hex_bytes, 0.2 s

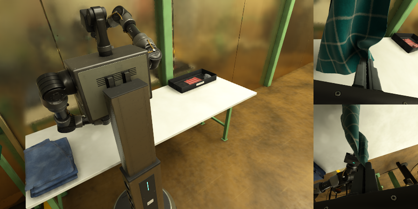R -379 468 1355, 25 93 -28, 87 -9 48, 2. L -333 748 1245, 14 31 94, 98 -15 -10, 2. Base. Camera 964, -4 54 84, 100 7 0

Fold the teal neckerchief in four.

80583280B9497CE8A0FFF8DE79B67778B73581BFFF800800800
